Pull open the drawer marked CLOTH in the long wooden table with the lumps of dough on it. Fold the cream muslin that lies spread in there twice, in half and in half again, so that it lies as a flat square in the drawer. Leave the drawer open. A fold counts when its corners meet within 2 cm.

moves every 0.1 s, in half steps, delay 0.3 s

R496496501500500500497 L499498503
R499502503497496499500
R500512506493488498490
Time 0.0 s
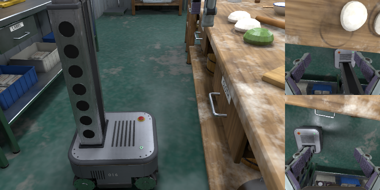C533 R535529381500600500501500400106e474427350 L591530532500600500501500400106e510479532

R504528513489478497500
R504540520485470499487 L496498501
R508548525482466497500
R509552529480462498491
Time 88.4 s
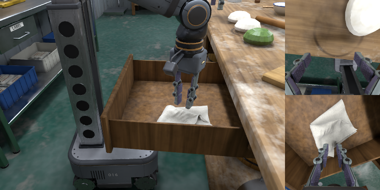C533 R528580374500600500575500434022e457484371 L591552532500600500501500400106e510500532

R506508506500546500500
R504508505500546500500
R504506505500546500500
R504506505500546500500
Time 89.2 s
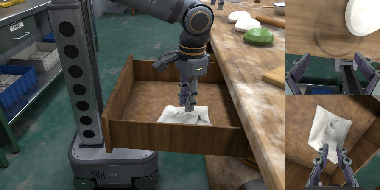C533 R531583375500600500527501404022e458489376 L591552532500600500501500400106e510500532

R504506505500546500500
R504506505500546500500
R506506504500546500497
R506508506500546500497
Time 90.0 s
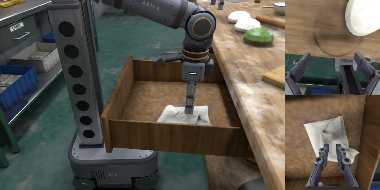C533 R533587377500600501470500405019e460493380 L591552532500600500501500400106e510500532

R504506505500544500500
R504504505500536500500
R503502503500526500500
R501500502
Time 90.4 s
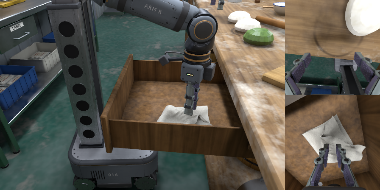C533 R534589378500600501441500419019e462495382 L591552532500600500501500400106e510500532

hold
hold
R503520503497500499500
R508540504
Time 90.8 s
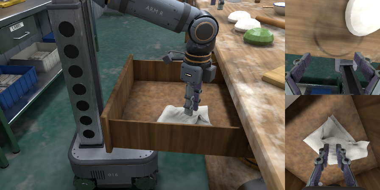C533 R535589378500600501435500424019e462495383 L591552532500600500501500400106e510500532

R508548506
R506540506
R501528504
R499520503
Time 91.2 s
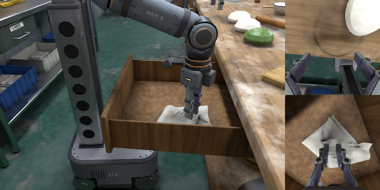C533 R536596378500600500435500424019e465499387 L591552532500600500501500400106e510500532

R498510501
R501504502
hold
hold
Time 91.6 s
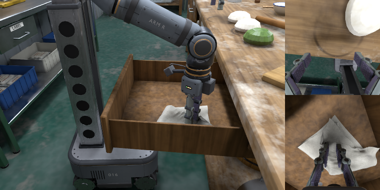C533 R536599379500600500435500424019e467500390 L591552532500600500501500400106e510500532

hold
R498498501500500500490
R498498501500500500490
R498498501500500500490
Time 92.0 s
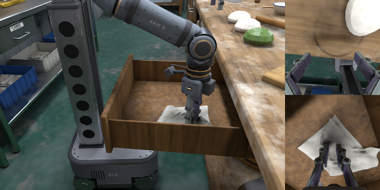C533 R537599379500600500435500424019e467500390 L591552532500600500501500400106e510500532

hold
R498498501500500500494
hold
hold
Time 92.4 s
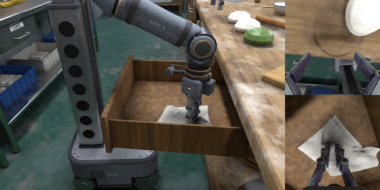C533 R536599379500600500435500424008e467500390 L591552532500600500501500400106e510500532

hold
R498500501500500500495
hold
hold
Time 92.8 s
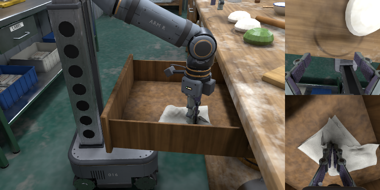C533 R536599379500600500435500424003e467500390 L591552532500600500501500400106e510500532

hold
hold
hold
R504484507501496497500
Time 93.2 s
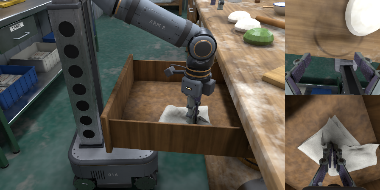C533 R536599379500600500435500424002e468500390 L591552532500600500501500400106e510500532

R509472514503490495500
R515466520505480490500
R517472526509472489500
R517478528510468486500
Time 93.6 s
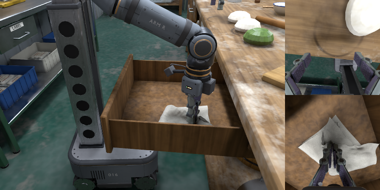C533 R537597380501600500436501423002e466500389 L591552532500600500501500400106e510500532

R520482531512464484500
R522488531512464484500
R522494531512462484500
R520498529512464484500
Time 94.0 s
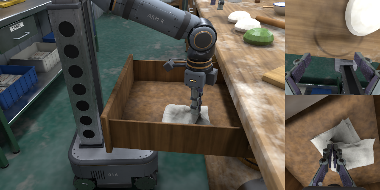C533 R541593384508599507452510413002e464499388 L591552532500600500501500400106e510500532

R520500529512466484500
R520502529510470484500
R520506529508474487500
R516508524505478490500
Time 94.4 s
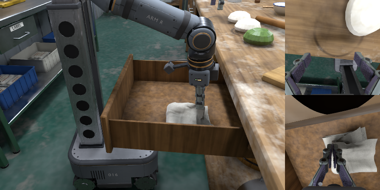C533 R545593389516597516474520405002e464499388 L591552532500600500501500400106e510500532

R515506520504484492500
R508504512503490495500
hold
R499498503
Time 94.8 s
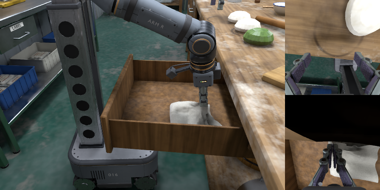C533 R548595394519595523489525404002e467500390 L591552532500600500501500400106e510500532

hold
hold
R498498501500500500514
hold
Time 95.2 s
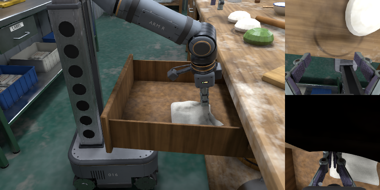C533 R549595395520595524492526404002e467501390 L591552532500600500501500400106e510500532

hold
hold
hold
hold
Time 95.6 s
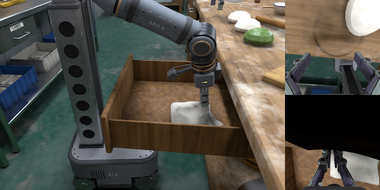C533 R549595395520595524492526404015e467501390 L591552532500600500501500400106e510500532

R497486497
R491466492
R486452483494500502511
R479450473486502502500
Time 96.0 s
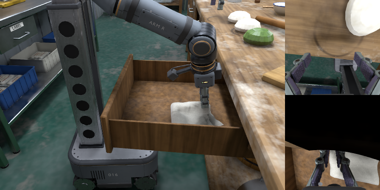C533 R549594394520595524492526404016e467500390 L591552532500600500501500400106e510500532

R474458464476504503520
R469466455468504504500
R470474457468504504512
R476480464473504502500
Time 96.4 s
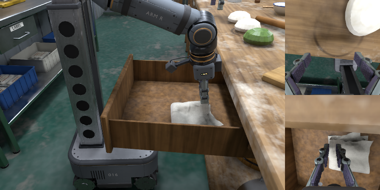C533 R545586389519597514490516402034e461496384 L591552532500600500501500400106e510500532

R483486478482504502500
R492492488
hold
R498498501
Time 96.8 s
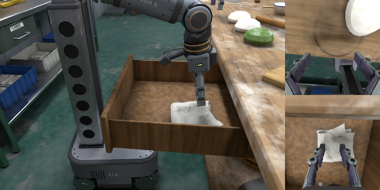C533 R541583383517599499487501401040e457493382 L591552532500600500501500400106e510500532

hold
hold
hold
R509506495499498492493
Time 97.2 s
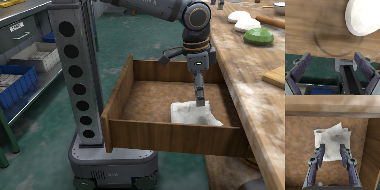C533 R541583383517599498487500401040e457493382 L591552532500600500501500400106e510500532

R521514487499494484480
R535526478497492472500
R545532475497490463470
R548536472495490459500
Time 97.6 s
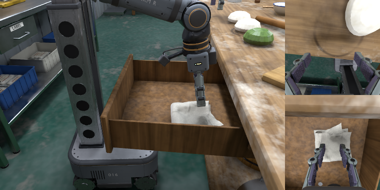C533 R543584382521598498488501401039e457493382 L591552532500600500501500400106e510500532

R550536472497490459482
R543534476497492465500
R536532480497494472500
R526532490
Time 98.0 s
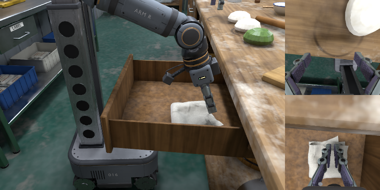C533 R551590377542591498495501400002e458495385 L591552532500600500501500400106e510500532

R519534494498498492500
R512528498
R504520499
R498510501
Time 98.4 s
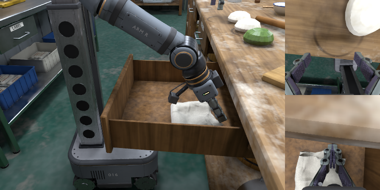C533 R557598374553585499498500400000e463499388 L591552532500600500501500400106e510500532

R498506501
R496502499500502500500
R494500496500506500500
R490500488501512502500
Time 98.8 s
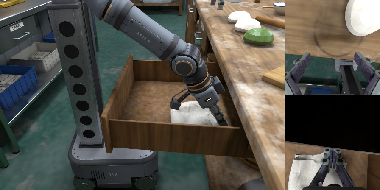C533 R557600374553585499498500400000e466500390 L591552532500600500501500400106e510500532

R488500481501518502500
R484500476499520504500
R484500476499522504500
R484500478499520504500
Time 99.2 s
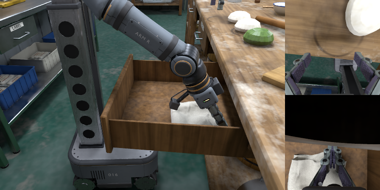C533 R556600372552585495490500400000e465500390 L591552532500600500501500400106e510500532

R488500481501518502500
R491500486501512502500
R494500494
hold
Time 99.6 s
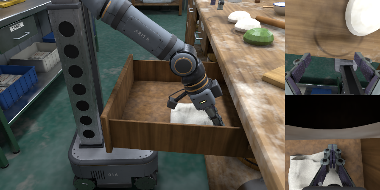C533 R554600368550586490480500402000e464500389 L591552532500600500501500400106e510500532

hold
hold
R489480504500500500510
R480460509501500502509
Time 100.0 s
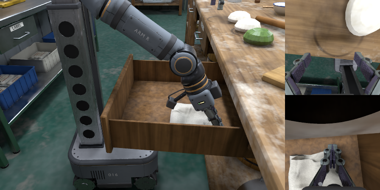C533 R553600367549586489477500403000e464499389 L591552532500600500501500400106e510500532

R474448523501500508500
R471450541503500516513
R472456564507498527500
R474460582507496536510
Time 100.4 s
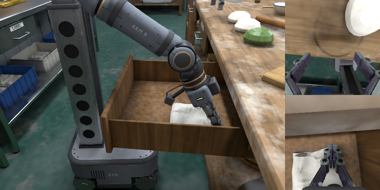C533 R551595369548587489477500403006e459497386 L591552532500600500501500400106e510500532

R474464590509496541500
R474466588508496539503
R477470572508498533500
R484478555506498525500
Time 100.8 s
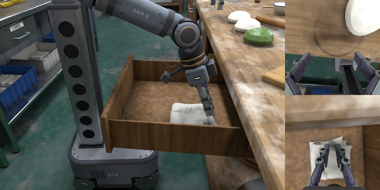C533 R546587383527596493479499402019e456496387 L591552532500600500501500400106e510500532

R489486533
hold
hold
R499498503501500502500
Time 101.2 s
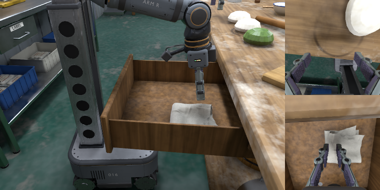C533 R543584392514599496480499402020e458500392 L591552532500600500501500400106e510500532

hold
hold
R507506481499498492500
R516516457498496482497
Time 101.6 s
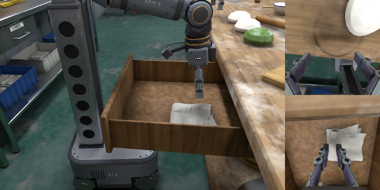C533 R543584392513599497480499402020e459500392 L591552532500600500501500400106e510500532

R525528427497494472500
R531534412495492466495
R535538405494492462500
R534536409494492462500
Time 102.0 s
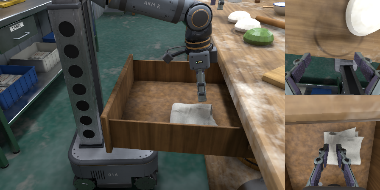C533 R546586386521598496482500402019e459498389 L591552532500600500501500400106e510500532

R529536432495494470500
R522536457496498482500
R515532481497500490500
R511526494
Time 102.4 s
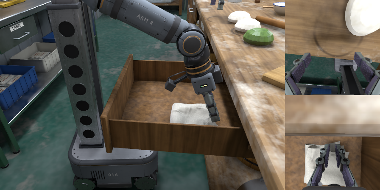C533 R552594370543590495487501401015e461496384 L591552532500600500501500400106e510500532

R504520501
R501514502
hold
R498504501
